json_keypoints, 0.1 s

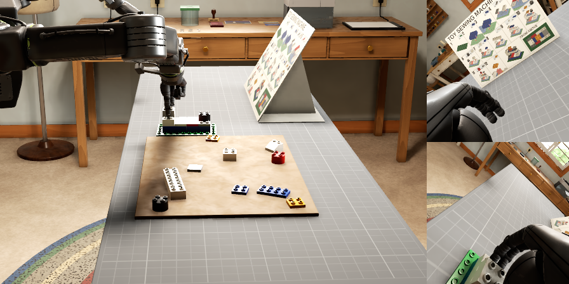R 506 45 64, 0 0 -100, 32 95 0, 31, tips 13 15 105, 20 59 105, 6 59 105, -9 35 47, -18 35 43. L 483 340 202, 0 0 -100, -100 1 0, 44, tips 13 -11 104, 20 -67 105, 5 -67 105, -9 -34 55, -18 -32 50. Base. Camera 75 -1644 565, 30 90 -32, 95 -31 0
{"right": {"points": [505.6, 45.8, 184.3, 497.4, 21.4, 64.4, 513.9, 69.6, 64.3], "thumb": [12.7, 15.2, 104.6], "index": [19.5, 58.6, 105.4], "middle": [5.8, 58.9, 104.8], "ring": [-8.8, 35.4, 47.4], "little": [-18.2, 34.8, 43.1]}, "left": {"points": [483.5, 340.2, 322.3, 451.6, 339.8, 202.3, 515.3, 339.5, 202.3], "thumb": [13.2, -10.9, 104.2], "index": [20.2, -67.1, 105.5], "middle": [5.4, -67.3, 105.1], "ring": [-8.6, -34.1, 55.3], "little": [-17.9, -32.4, 49.6]}, "base": [0.0, 0.0, 0.000]}

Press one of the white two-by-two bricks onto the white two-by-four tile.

{"right": {"points": [505.3, 45.4, 194.2, 495.5, 16.0, 74.3, 515.5, 74.3, 74.2], "thumb": [12.7, 8.7, 104.6], "index": [19.6, 67.1, 105.4], "middle": [5.8, 67.4, 104.8], "ring": [-8.8, 34.9, 49.9], "little": [-18.2, 34.3, 45.1]}, "left": {"points": [483.4, 340.4, 322.2, 451.4, 340.1, 202.2, 515.2, 339.7, 202.2], "thumb": [13.1, -11.1, 104.2], "index": [20.1, -67.5, 105.5], "middle": [5.4, -67.4, 105.1], "ring": [-8.7, -34.2, 54.9], "little": [-17.6, -32.5, 49.0]}, "base": [-0.1, 0.0, 0.000]}
